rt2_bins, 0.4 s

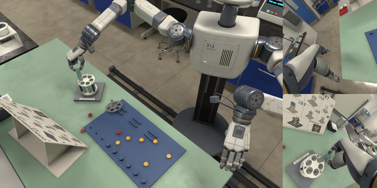R 346 -702 190, 4 -7 -100, 63 -77 8, 10, tips 15 29 124, 15 63 125, 7 45 62, -10 43 56, -22 42 51. L 608 112 230, 0 0 -100, -100 0 0, 96, tips 15 12 123, 21 -106 124, 4 -106 125, -13 -107 122, -28 -104 102. Base. Camera 1084 14 1008, -61 -28 -74, -37 93 -6

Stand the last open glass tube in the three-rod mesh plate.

0 128 128 122 128 128 128 255 128 128 128 128 128 128 128 128 128 128 128 128 128 128 128 128 128 128 128 128 128 0 128 128 128 128 128 128 128 128 128 128 128 128 128 128 128 128 128 128
